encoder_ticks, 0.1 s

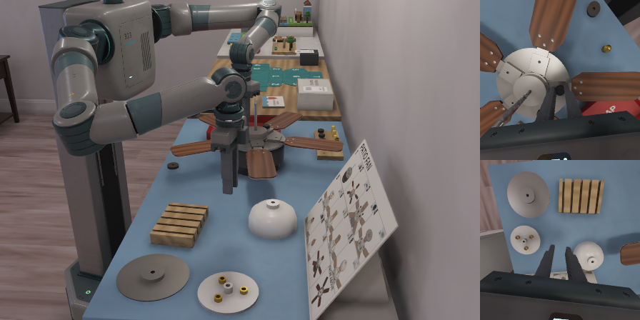R joints 67 55 -59 98 -101 104 -144, 604 -400 198, 0 0 -100, -4 100 0, 28. L joints 92 38 -106 132 -99 78 -18, 439 151 139, 0 0 -100, -92 38 0, 21. Torso joints 717. Base. Camera 994 -1384 771, -31 85 -43, 94 34 -1
2815,2679,1379,3166,898,3228,410,28,3096,2485,837,3547,918,2931,1838,21,717,0,0,2048

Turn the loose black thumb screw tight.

2816,2679,1379,3166,898,3228,410,28,3116,2480,814,3546,925,2912,1407,0,716,0,0,2048
